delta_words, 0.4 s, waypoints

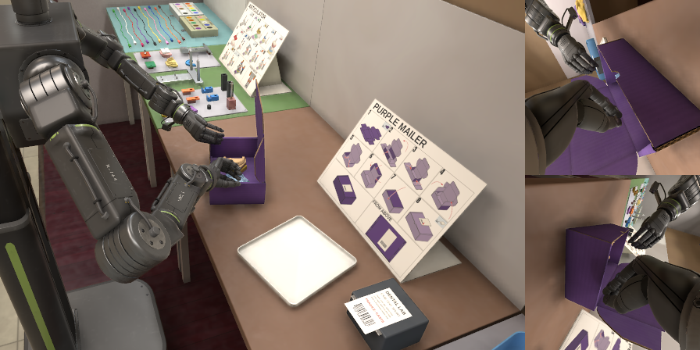R -30 710 927, 82 49 29, -33 0 94, 0, tips 11 31 103, 17 41 105, 3 43 105, -11 47 102, -23 46 92. L -94 707 1126, 84 49 23, -27 1 96, 0, tips 12 -35 105, 18 -44 106, 3 -45 106, -11 -45 102, -24 -46 92. Base. Camera 807, 4 59 80, 100 -6 0

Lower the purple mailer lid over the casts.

R right 15 up 51 near 16 tipaway 7 ccw 10 tipright 14 open 42t501481501i500526500m500524501r500521500l501523499 L right 39 up 53 away 72 tipnear 1 cw 26 tipright 15 open 53t501528499i500473500m501473499r500472500l500473499 B500500500
